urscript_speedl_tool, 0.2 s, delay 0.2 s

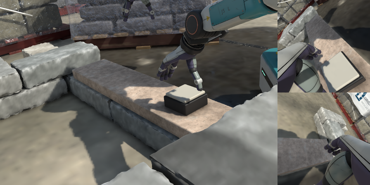R -32 235 1213, 0 100 0, -99 0 15, 93, tips 15 -10 122, 21 103 119, 4 105 123, -13 105 119, -28 101 98. L 89 371 826, 0 100 0, 60 0 -80, 93, tips 14 20 118, 21 -115 114, 4 -115 117, -13 -115 114, -28 -109 93. Camera 607, -6 42 90, 99 13 0

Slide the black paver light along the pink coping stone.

speedl(in_tool([0.000, 0.000, 0.000, 0.00, 0.00, 0.00]), a=5) # right
rq_move(0) # right
set_thumb([0.000, 0.000, 0.000]) # right
set_index([0.000, 0.000, 0.000]) # right
set_middle([0.000, 0.000, 0.000]) # right
set_ring([0.000, 0.000, 0.000]) # right
set_little([0.000, 0.000, 0.000]) # right
speedl(in_tool([0.000, -0.004, 0.000, 0.00, 0.00, 0.00]), a=5) # left
rq_move(0) # left
set_thumb([0.000, 0.000, 0.000]) # left
set_index([0.000, 0.012, 0.002]) # left
set_middle([0.000, 0.000, 0.000]) # left
set_ring([0.000, 0.000, 0.000]) # left
set_little([0.000, 0.000, 0.000]) # left
